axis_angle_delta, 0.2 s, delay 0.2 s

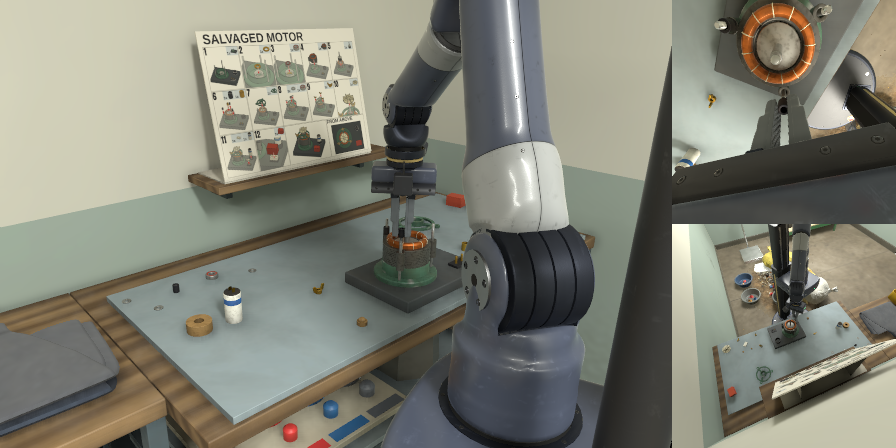R 331 -305 150, 0 0 -100, -94 -35 0, 11. Base. Camera -30 577 514, 46 -82 -35, -87 -49 0

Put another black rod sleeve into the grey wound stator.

position: 0.0 0.0 -0.3; gripper: 0.0
base: 0.0 0.0 0.0
